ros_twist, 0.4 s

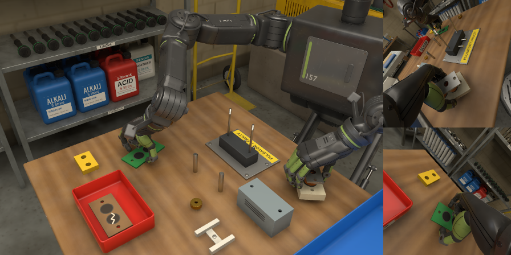R 578 -281 807, 0 1 -100, 3 -100 -1, 38, tips 15 10 113, 15 83 115, 6 44 74, -10 40 66, -21 39 60. L 385 100 832, 0 1 -100, -59 81 1, 50, tips 15 -13 125, 20 -78 125, 4 -78 125, -12 -78 122, -28 -74 109. Base. Camera 1013 278 1416, -61 -52 -60, -65 76 0

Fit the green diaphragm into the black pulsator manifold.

right_twist: {linear: {x: -0.002, y: 0.000, z: -0.018}, angular: {x: 0.00, y: 0.00, z: 0.00}}
right_gripper: {position: 0.038}
right_thumb: {thumb_x: 0.000, thumb_y: 0.000, thumb_z: 0.000}
right_index: {index_x: 0.000, index_y: 0.000, index_z: 0.000}
right_middle: {middle_x: 0.000, middle_y: 0.000, middle_z: 0.000}
right_ring: {ring_x: 0.000, ring_y: 0.000, ring_z: 0.000}
right_little: {little_x: 0.000, little_y: 0.000, little_z: 0.000}
left_twist: {linear: {x: -0.001, y: 0.000, z: 0.000}, angular: {x: 0.00, y: 0.00, z: 0.00}}
left_gripper: {position: 0.035}
left_thumb: {thumb_x: 0.000, thumb_y: 0.000, thumb_z: 0.000}
left_index: {index_x: 0.000, index_y: 0.000, index_z: 0.000}
left_middle: {middle_x: 0.000, middle_y: 0.000, middle_z: 0.000}
left_ring: {ring_x: 0.000, ring_y: 0.000, ring_z: 0.000}
left_little: {little_x: 0.000, little_y: 0.000, little_z: 0.000}
cmd_vel: {linear: {x: 0.000, y: 0.000}, angular: {z: 0.000}}
